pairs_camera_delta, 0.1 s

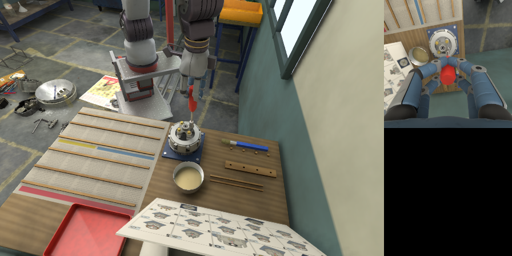R 4 -102 564, -4 64 77, 32 -72 62, 0, tips 19 -6 144, 18 6 144, -18 6 144, -18 -6 145. Camera 626, 5 -63 -77

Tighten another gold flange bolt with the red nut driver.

rotation rx=-1.3 ry=+15.6 rz=+18.9 thumb thumb_x=-1 thumb_y=+8 thumb_z=-3 index index_x=+0 index_y=-14 index_z=-6 middle middle_x=+0 middle_y=-14 middle_z=-6 ring ring_x=+0 ring_y=+15 ring_z=-7
